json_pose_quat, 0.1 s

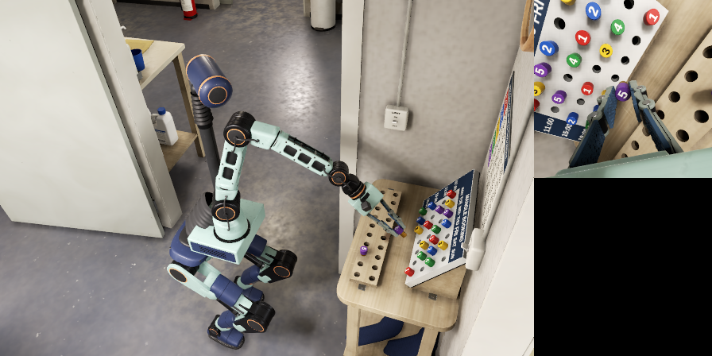R 649 65 886, 72 -1 -69, -49 -71 -50, 24. Base. Camera 748 -1003 2115, -34 65 -68, 92 38 -10
{"arm": {"position": [0.649, 0.065, 0.886], "rotation": [0.145, -0.849, 0.353, -0.366], "gripper": 0.024}, "base": [0.000, 0.000, 0.000]}

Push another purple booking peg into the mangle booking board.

{"arm": {"position": [0.665, 0.075, 0.871], "rotation": [0.171, -0.824, 0.345, -0.415], "gripper": 0.000}}
